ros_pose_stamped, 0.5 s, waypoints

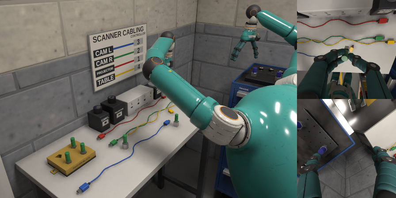R 413 -389 267, 0 1 -100, 33 94 1, 126, tips 0 -75 146, 12 74 147, -12 74 147. L 573 58 160, -2 7 -100, 21 -98 -7, 5, tips 0 11 145, 12 -10 147, -12 -11 146. Base. Camera -291 818 634, 72 -55 -44, -61 -80 0
right_pose: {position: {x: 0.4127, y: -0.3890, z: 0.2668}, orientation: {x: 0.167, y: 0.986, z: 0.003, w: 0.000}}
right_gripper: {position: 0.1261}
right_thumb: {thumb_x: 0.0000, thumb_y: -0.0749, thumb_z: 0.1456}
right_index: {index_x: 0.0115, index_y: 0.0737, index_z: 0.1467}
right_middle: {middle_x: -0.0115, middle_y: 0.0737, middle_z: 0.1467}
left_pose: {position: {x: 0.5729, y: 0.0578, z: 0.1597}, orientation: {x: -0.994, y: -0.104, z: 0.007, w: 0.035}}
left_gripper: {position: 0.0045}
left_thumb: {thumb_x: 0.0000, thumb_y: 0.0110, thumb_z: 0.1453}
left_index: {index_x: 0.0115, index_y: -0.0102, index_z: 0.1465}
left_middle: {middle_x: -0.0115, middle_y: -0.0111, middle_z: 0.1464}
base: {forward: 0.0000, left: 0.0000, turn_left: 0.000}

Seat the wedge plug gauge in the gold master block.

right_pose: {position: {x: 0.4124, y: -0.3891, z: 0.2661}, orientation: {x: 0.167, y: 0.986, z: 0.003, w: 0.000}}
right_index: {index_x: 0.0115, index_y: 0.0736, index_z: 0.1468}
right_middle: {middle_x: -0.0115, middle_y: 0.0736, middle_z: 0.1468}
left_pose: {position: {x: 0.5509, y: 0.2562, z: 0.1608}, orientation: {x: -0.998, y: 0.045, z: 0.001, w: 0.035}}
left_gripper: {position: 0.0000}
left_thumb: {thumb_x: 0.0000, thumb_y: 0.0005, thumb_z: 0.1406}
left_index: {index_x: 0.0115, index_y: -0.0018, index_z: 0.1429}
left_middle: {middle_x: -0.0115, middle_y: -0.0030, middle_z: 0.1432}
